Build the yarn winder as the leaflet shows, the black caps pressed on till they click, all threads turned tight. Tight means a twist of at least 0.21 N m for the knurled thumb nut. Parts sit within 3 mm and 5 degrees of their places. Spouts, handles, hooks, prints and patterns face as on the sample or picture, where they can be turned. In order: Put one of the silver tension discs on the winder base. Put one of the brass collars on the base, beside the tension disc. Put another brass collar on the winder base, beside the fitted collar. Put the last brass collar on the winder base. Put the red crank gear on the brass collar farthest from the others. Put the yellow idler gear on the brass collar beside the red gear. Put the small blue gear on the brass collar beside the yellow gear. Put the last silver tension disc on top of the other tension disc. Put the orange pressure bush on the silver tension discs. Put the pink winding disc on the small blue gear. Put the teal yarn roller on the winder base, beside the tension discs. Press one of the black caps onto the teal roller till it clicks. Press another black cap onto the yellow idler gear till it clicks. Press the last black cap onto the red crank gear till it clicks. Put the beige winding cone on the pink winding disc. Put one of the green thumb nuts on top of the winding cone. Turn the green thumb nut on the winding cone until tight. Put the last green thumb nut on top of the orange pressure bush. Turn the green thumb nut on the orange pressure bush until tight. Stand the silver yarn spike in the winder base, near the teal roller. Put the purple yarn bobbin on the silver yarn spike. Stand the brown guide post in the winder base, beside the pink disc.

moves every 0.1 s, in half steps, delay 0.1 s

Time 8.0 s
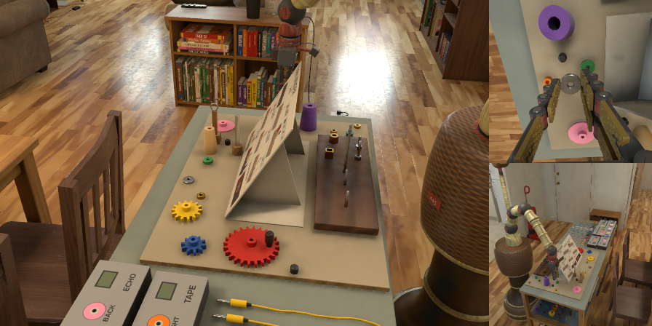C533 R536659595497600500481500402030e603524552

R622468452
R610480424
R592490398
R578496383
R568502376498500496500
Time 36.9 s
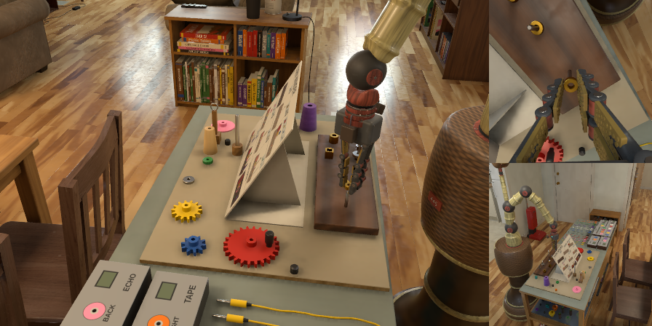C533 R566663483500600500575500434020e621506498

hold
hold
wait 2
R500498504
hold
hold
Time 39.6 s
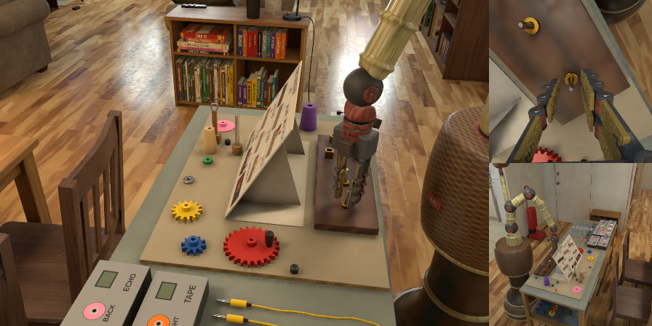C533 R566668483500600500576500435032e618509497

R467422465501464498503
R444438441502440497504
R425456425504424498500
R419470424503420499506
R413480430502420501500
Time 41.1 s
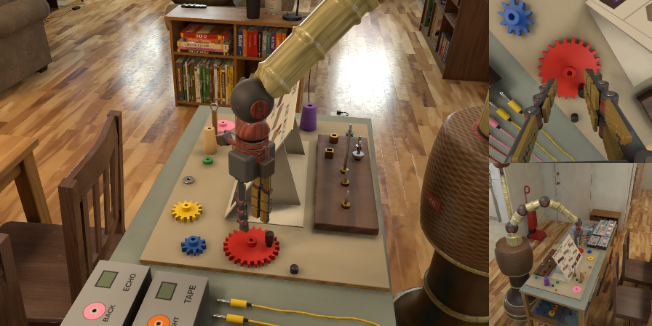C533 R507666452501600500566499575041e587533481

R503496502499500502500
hold
hold
hold
hold
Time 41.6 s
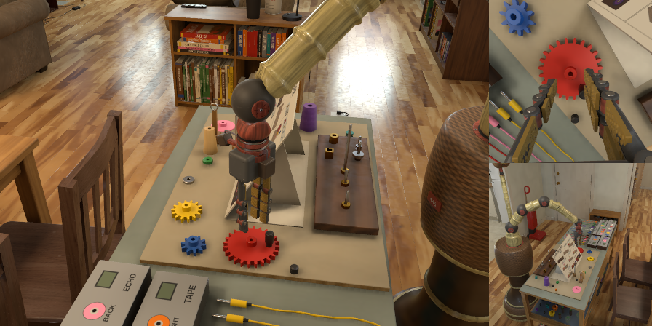C533 R507666452501600500566500575041e587534481

hold
hold
R501518503
R501540503
R502554504
R502548501
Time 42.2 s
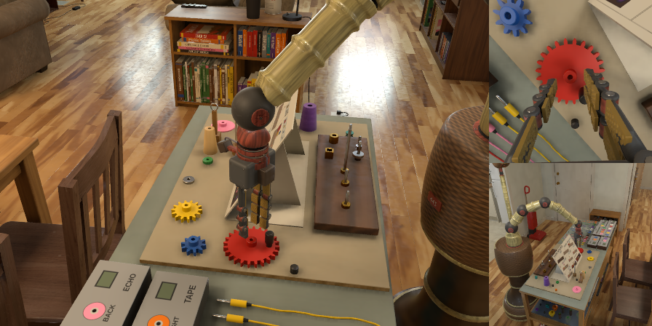C533 R507673452501600500566499575041e585538480

R503540502
R503530502
R502516504
hold
R501498503500500500476
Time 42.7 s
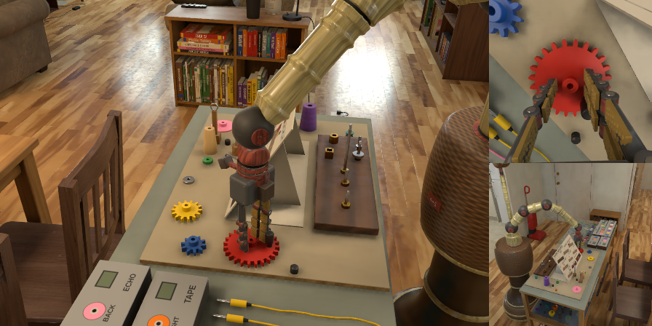C533 R508680452501600500566500575041e582542479

hold
hold
hold
hold
hold
hold
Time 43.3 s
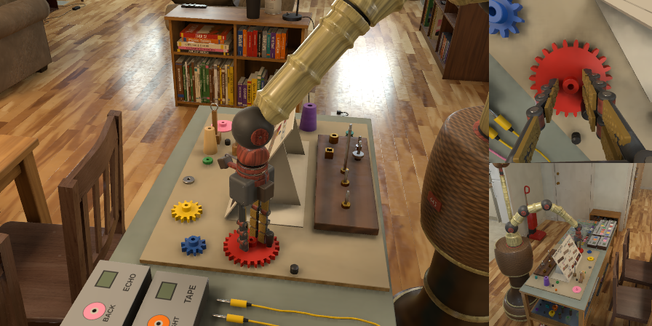C533 R507680452501600500566500575028e582542479

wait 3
R502496504500500500492
hold
hold
R502496501
hold
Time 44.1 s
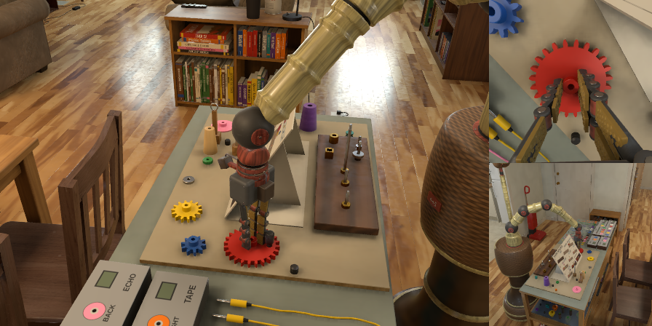C533 R508680452501600500566500575022e582542479

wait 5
R502496501
hold
hold
R505472503500502500500
R511446504500508500500
R533416507501522503500
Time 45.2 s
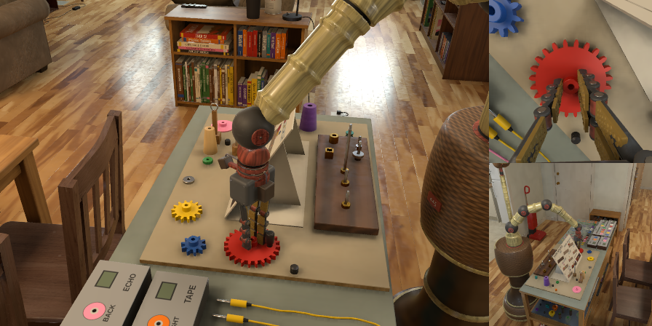C533 R508677452501600500567499574022e585538480

R561406514502536501500
R580404520502548501500
R592414525502556501500
R601434530503564499500
R606450535504570498500
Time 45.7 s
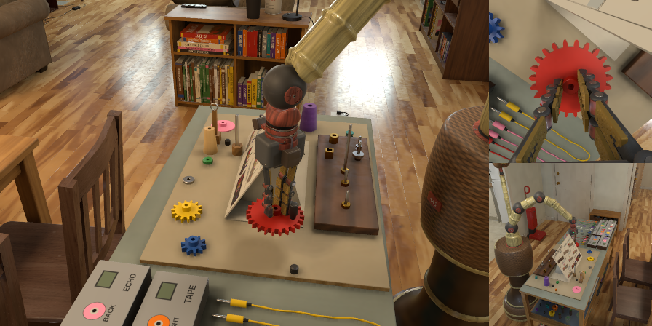C533 R523658455498600501587501549022e599521484

R607470542502574497500
R603484549499574497500
R594500558498574499500
R582508565498574499500
R575516570497574498500
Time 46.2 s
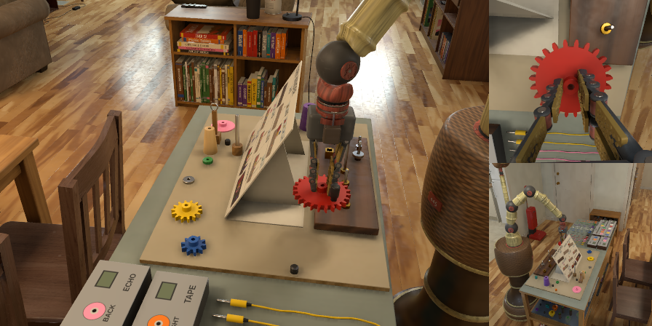C533 R550652468500600502598501481022e620506492

R571522570497572498500
R561528562498564499500
R547528550500550500500
R527518529500530500500
R513506514500512500500
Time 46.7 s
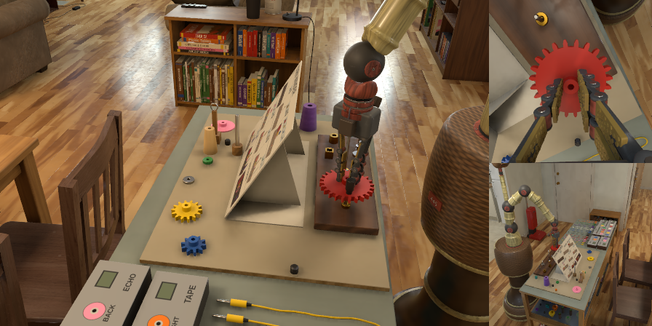C533 R565658482500600499576499435022e624504498

hold
hold
R502496501
hold
R501498503
R501508503
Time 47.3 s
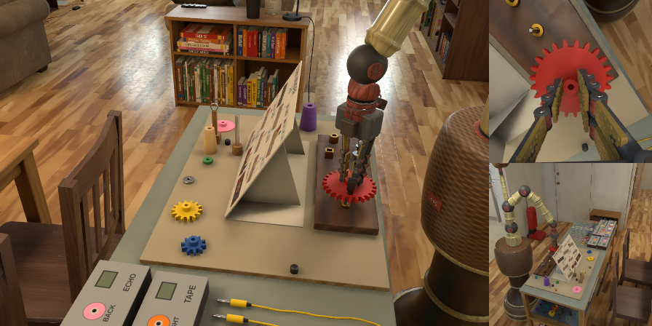C533 R566659483500600500572499431022e624505499

R501520503
R502532504
R501540503
R501542503
R501536503499500502512
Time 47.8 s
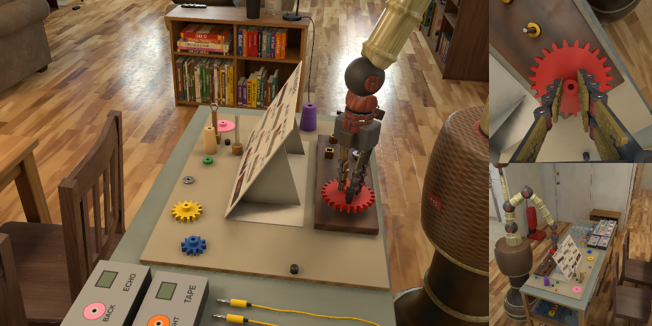C533 R566667484501600500572499431022e619508497

R503520502
hold
hold
hold
hold
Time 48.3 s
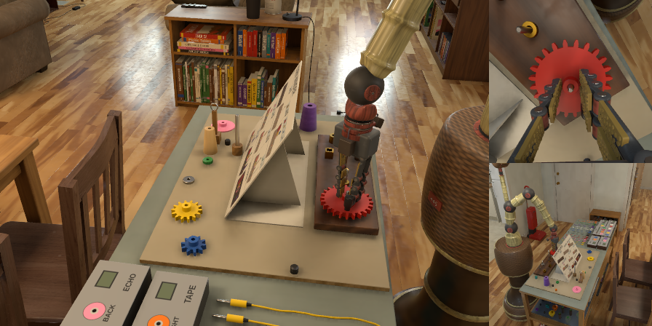C533 R566671483500600499572500431033e616511497

hold
hold
R502472501
R500444500
R494426494500498500500
R487428486501496498500
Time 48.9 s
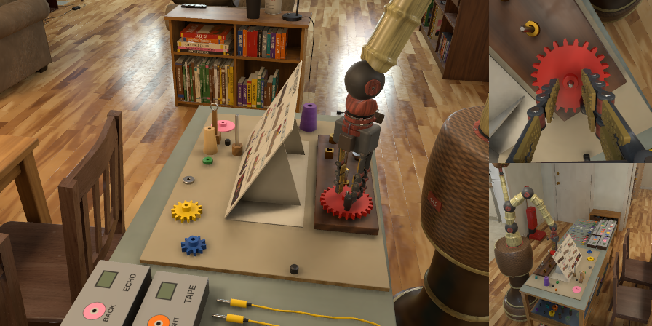C533 R566665483500600499573500431034e622506498

R459438458501492498500
R433450432503488499503
R415468415504484498500
R406480414502482497500
R398490428501486498500
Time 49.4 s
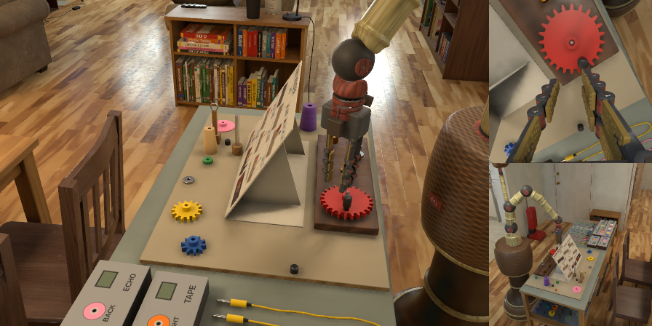C533 R554653471501600502578500437034e619506493

R392494448500490500504
R382500477
R376508503
R376516524498504503500
R377520534498506503500
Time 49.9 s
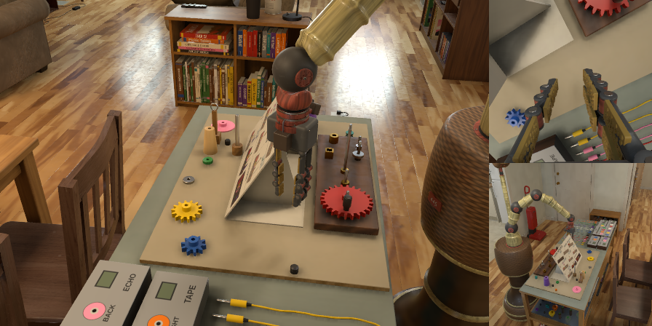C533 R521653460503600503583499444038e596522486

R380522542498508503500
R381524547498510503503
R384528554498510503500
R387532560497508505500
R392536565497508505500
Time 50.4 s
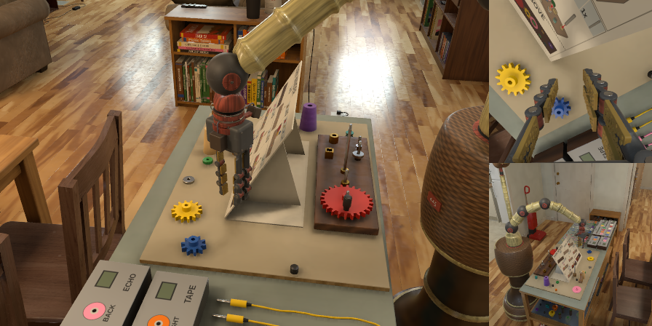C533 R490660470503600501578498438038e577542491

R397540563500506504503
R416542555500506504500
R436542544
R464526528
R488510514
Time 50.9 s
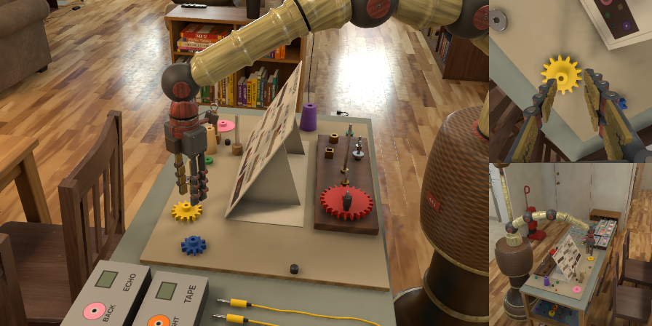C533 R468671482502600500575499434041e565564496

hold
hold
hold
R502498501
hold
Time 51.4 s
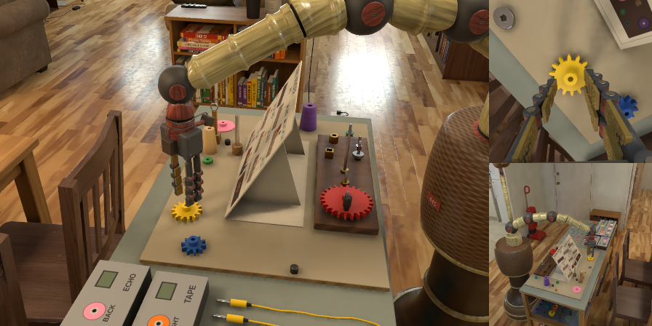C533 R467672483500600500575500434041e565564496

hold
R503514499
R503534499
R504542500
R502530501
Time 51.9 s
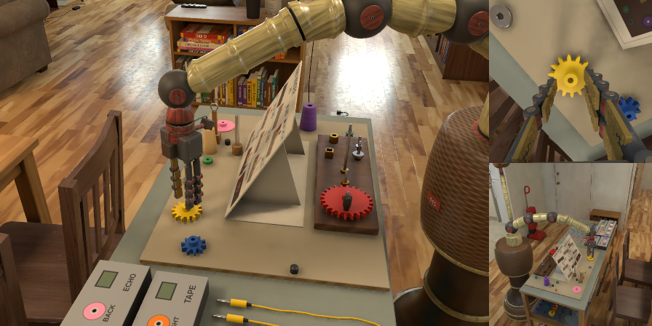C533 R467675483500600500575500434041e564566496

R502512501
hold
hold
hold
R503498502500502500477
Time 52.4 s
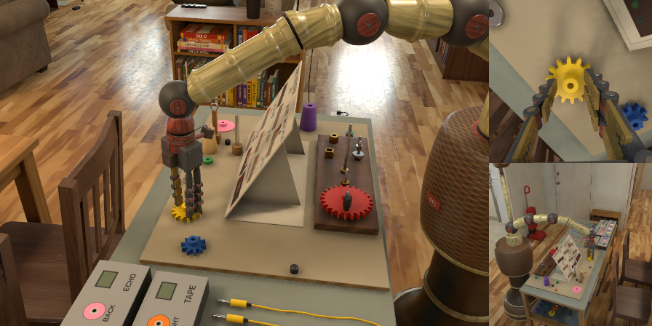C533 R467679483500600500575500434041e564569496

hold
hold
hold
hold
hold
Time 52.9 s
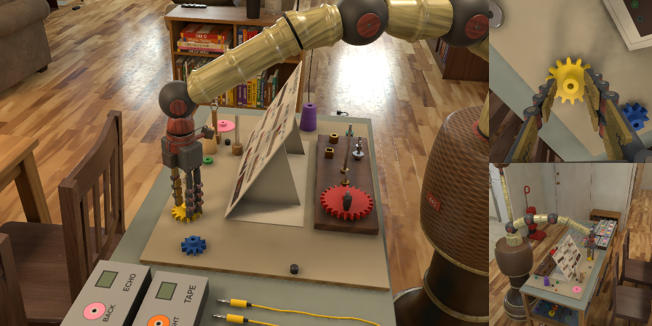C533 R467680483500600500575500434037e563569496

hold
hold
R504496500500500500493
hold
hold
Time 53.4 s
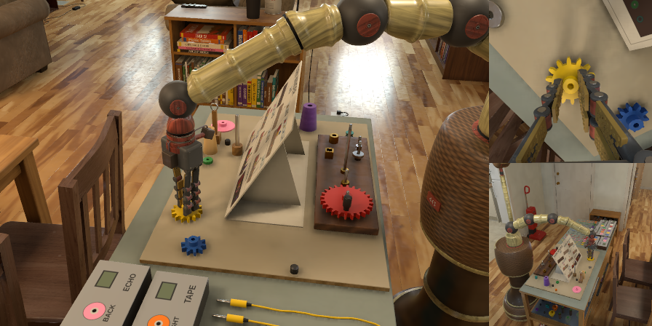C533 R467680483500600500575500434022e564569496

R502496501
hold
hold
hold
R508472498500498500500
R517448491
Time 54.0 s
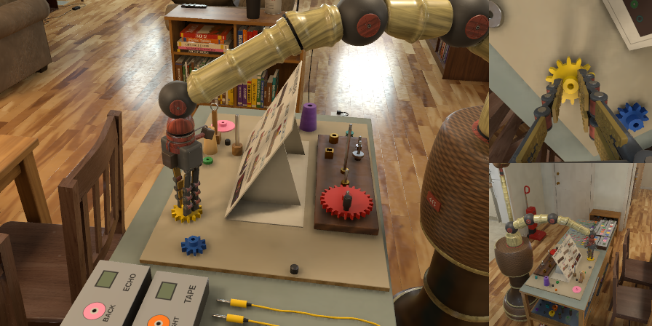C533 R467680483500600500575500434022e563569496

R538426469499494502500
R565426447500488500500
R582432432501486498500
R590440427501484498500
R597450431499484497500
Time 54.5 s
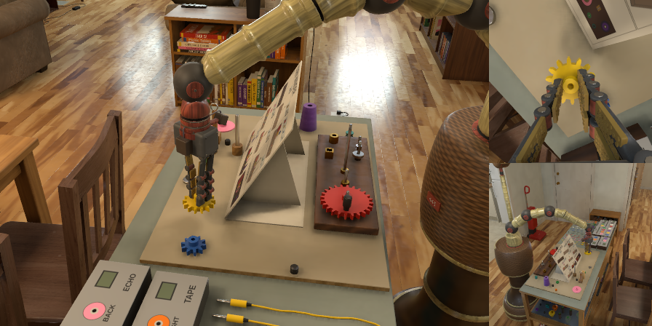C533 R481664471500600501580501440022e576545490

R603452437499484497500
R610456452500484496500
R617458468502482497500
R623460487502484497500
R626462501502484497500
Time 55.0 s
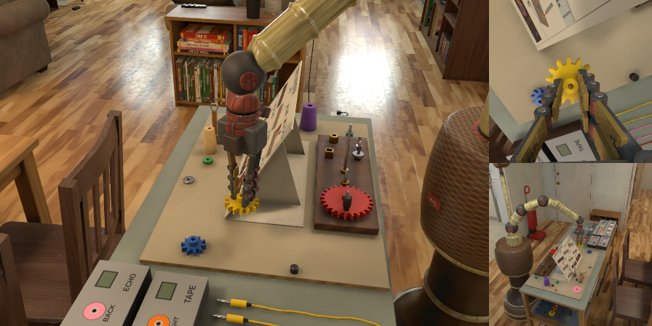C533 R508653458500600501588501453022e595524485

R626464514502486497500
R624470525502486497500
R620480540502490497500
R612492557
R598504579499498497500
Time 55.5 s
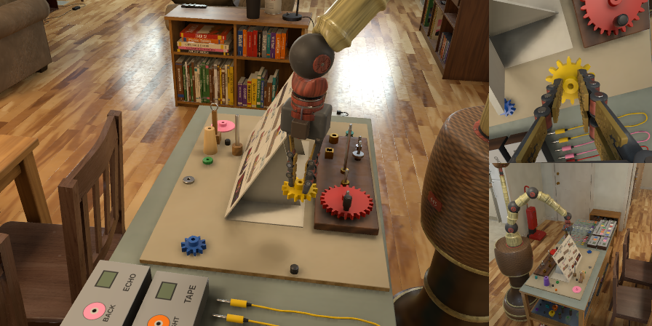C533 R536647463500600503593501462022e612510489

R584514596
R572520608498502499500
R568524610
R564526610500504500500
R561530606500504500500
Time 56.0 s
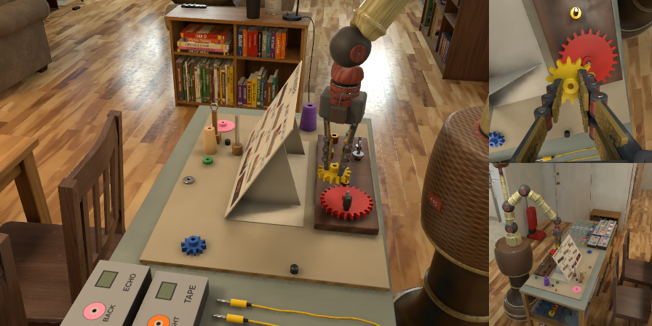C533 R559652489501600501593500462022e626503503

R551534593
R539532573500502500500
R522522542
R509510517
R502500504
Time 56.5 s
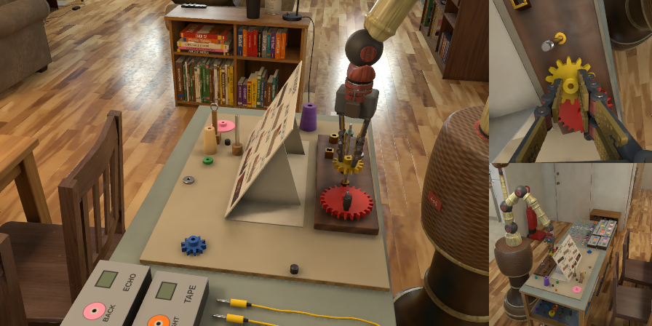C533 R569659506500600499592500460022e628503509

hold
hold
R501506503
R501516503
R501526503
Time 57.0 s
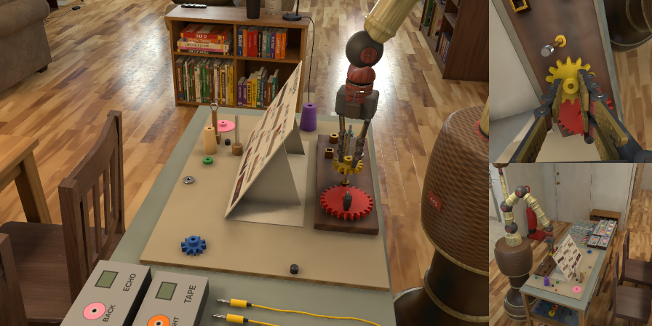C533 R569660507500600500592500460022e627504509

R499528502
R502530501
R502530501
R502528501
R502522501499500502512
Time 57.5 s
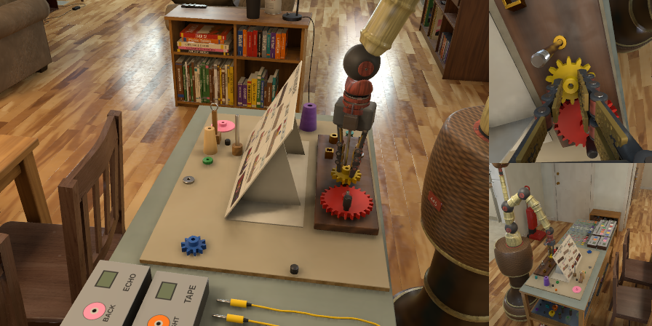C533 R569668507501600500592500460022e621508509

R502512501
hold
hold
hold
hold
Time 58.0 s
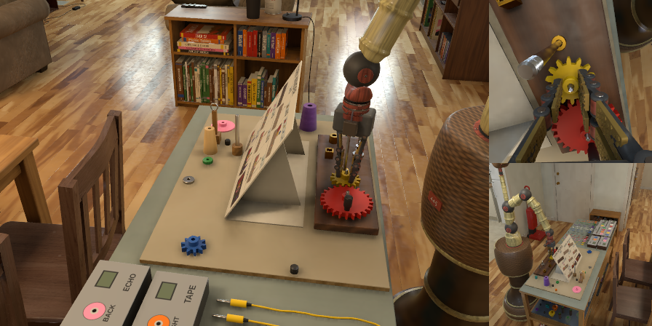C533 R569671507500600500592500460028e618510509

hold
hold
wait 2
R502472501
R499448497
R488430481502498501500
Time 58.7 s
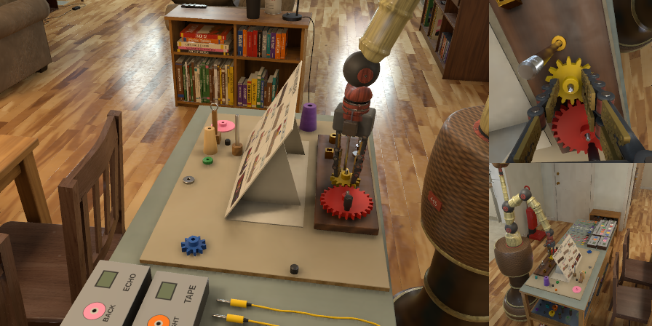C533 R569670507500600500592500460034e619509509

R480430459503492499500
R458438428504486498500
R443450403502482497503
R433462391502480497500
R432470390503480499500
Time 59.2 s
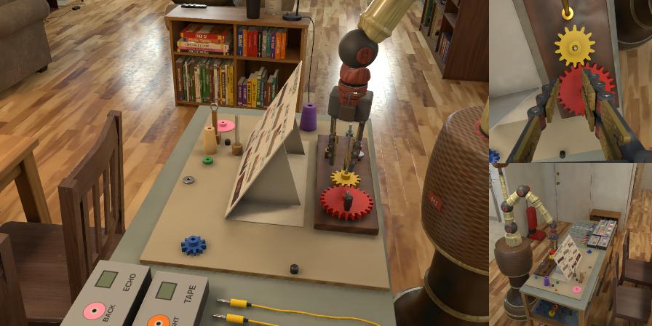C533 R561654493501600502595500468034e625503503

R430476393502482501500
R425478397500484500500
R413488411500486500500
R396500427500488500500
R385514448497494501500
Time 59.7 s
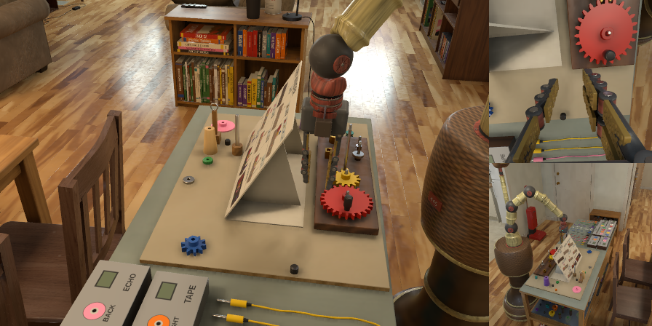C533 R542649467501600506598500483037e614509490

R377524465495498501503
R377532478495502501500
R375536484496504502500
R376540487495504504500
R378542488495504504500
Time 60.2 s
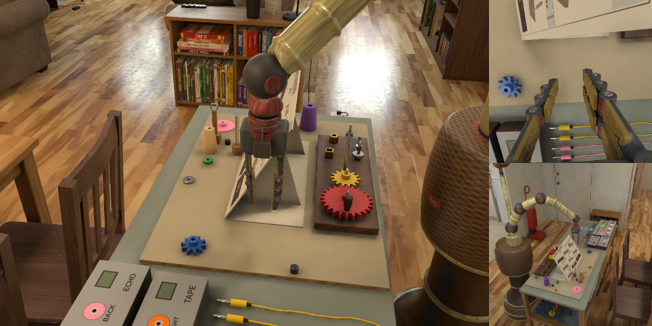C533 R507656456502600504599498484040e587532482

R380544489495504504500
R381548490495504504500
R400550494496504502500
R424546496496504502500
R457528499
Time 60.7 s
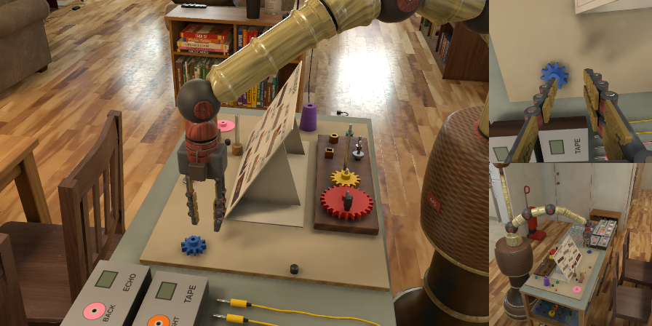C533 R479669452502600501598498481040e570560480

R485510503
R500498504
hold
hold
hold
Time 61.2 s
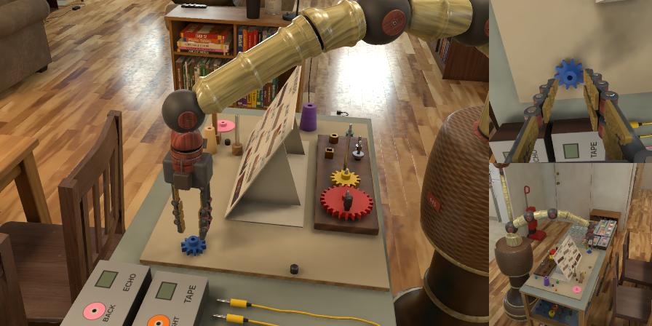C533 R475671451501600500598499480040e569563480

hold
R502496504
hold
R504496505
hold
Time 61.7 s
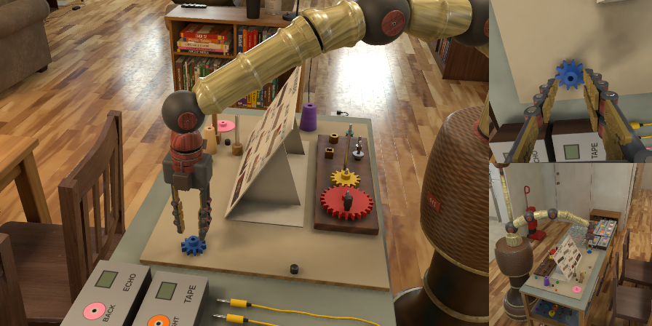C533 R475672452501600500598499480040e569563480

hold
hold
R502516501
R502534501
R503542502
R501528503
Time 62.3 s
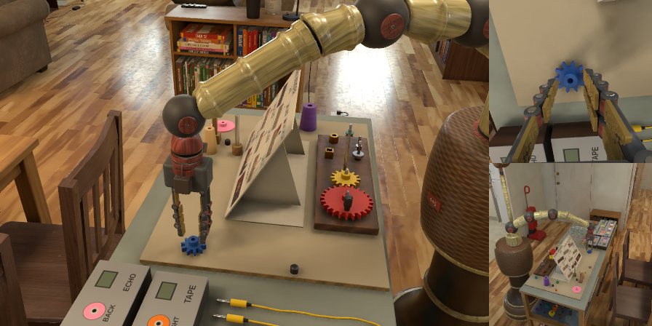C533 R475677452501600500598499480040e567567480

R503512502
hold
hold
hold
R501496503500500500478
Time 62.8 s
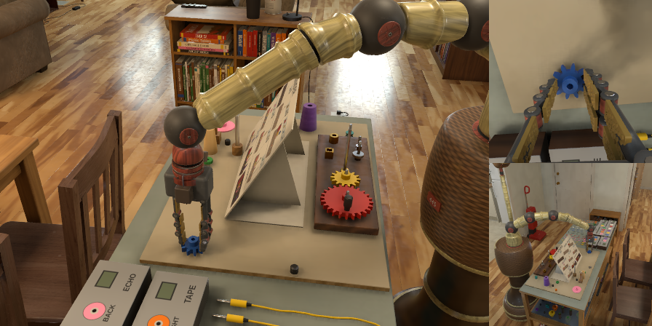C533 R475680452501600500598499480040e567568480

hold
hold
hold
hold
hold
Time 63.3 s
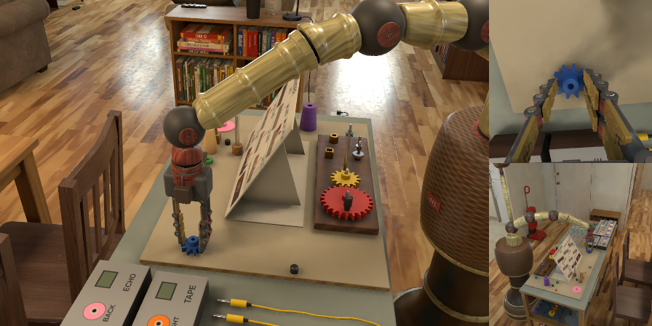C533 R474680452501600500598499480036e567568480

hold
hold
hold
hold
R503496502499500502494
hold
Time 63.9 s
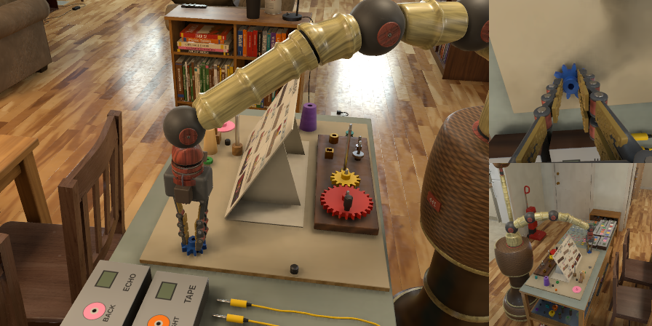C533 R474680452501600500598499480022e567568480

R503496502500500500500
hold
hold
hold
hold
R507474504
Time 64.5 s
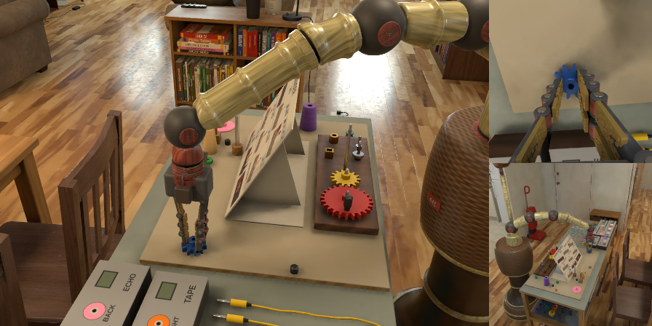C533 R475680452500600500598500480022e567568480

R518450505500498500500
R545428510502492501500
R579428515503488499500
R603432517503484499500
R613440520502482497500
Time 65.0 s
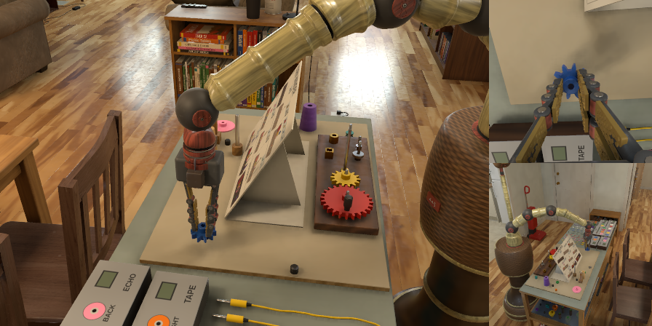C533 R485667454499600501599501486022e578545481

R619450522502482497500
R618454523504482498500
R618454523504482498500
R620452524504482498500
R620452527504482498500
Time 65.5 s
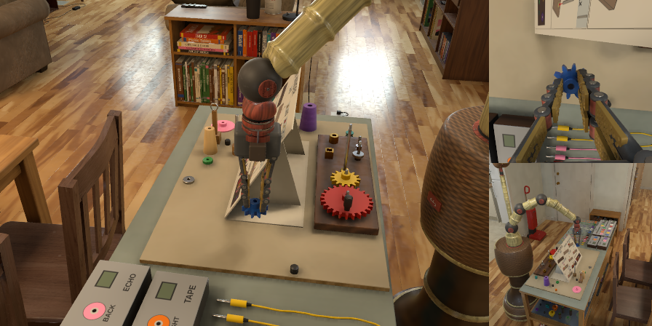C533 R515655459499600503600501502022e599521485

R617452532504482498500
R609454546502486497500
R602454560500490496500
R588456580499496497500
R575456595499500497500
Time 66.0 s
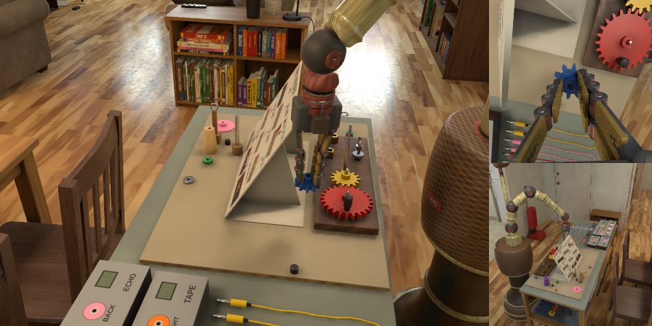C533 R541645468499600504599501514022e617507492

R566460607499504497500
R561462611499504497500
R558464613499504497500
R557464615499506497500
R557472615498506499500
